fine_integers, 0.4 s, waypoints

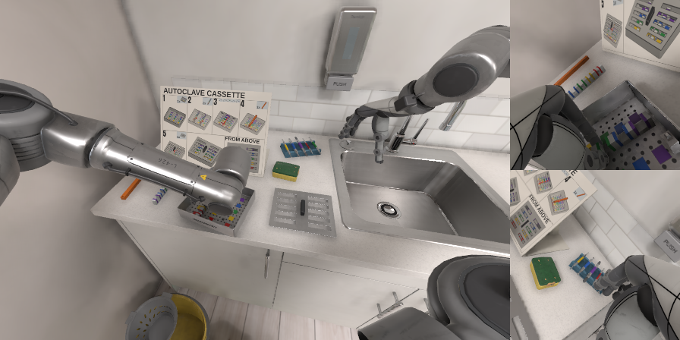R 452 -420 212, 0 0 -100, 100 0 0, 104, tips 9 -10 133, 25 112 135, 6 113 135, -11 113 131. L 549 -3 23, 5 2 -100, -64 -77 -5, 0, tips 17 -41 133, 17 -63 135, 7 -49 67, -11 -47 60. Base. Head -18 41. Camera 132 -29 492, 72 -23 -65, -30 -95 0
45188,-41978,21185,22188,22233,60,10370,876,-998,13307,2486,11226,13491,649,11269,13534,-1136,11309,13134,54887,-279,2252,-29158,10596,-690,0,1708,-4128,13346,1709,-6252,13526,709,-4854,6750,-1116,-4656,6017,0,0,0,-3089,7096

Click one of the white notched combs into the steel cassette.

45343,-41989,21127,22187,22233,26,10370,876,-993,13308,2491,11221,13493,654,11266,13535,-1140,11305,13136,54846,-267,1195,-29176,10610,-581,0,2002,-6914,12085,2258,-3271,12053,703,-4850,6781,-1112,-4573,6075,8,1,5,-3075,7094
